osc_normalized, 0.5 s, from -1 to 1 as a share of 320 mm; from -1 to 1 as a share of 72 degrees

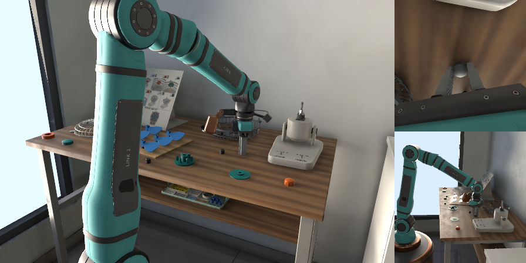R 563 -313 17, 0 0 -100, -99 -13 0, 29. Base. Camera -497 -293 441, 94 14 -32, 14 -99 0

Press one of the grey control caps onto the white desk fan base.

[-0.035, -0.087, 0.192, 0.001, 0.001, 0.036, 1.00, 0.000, 0.000, 0.000]
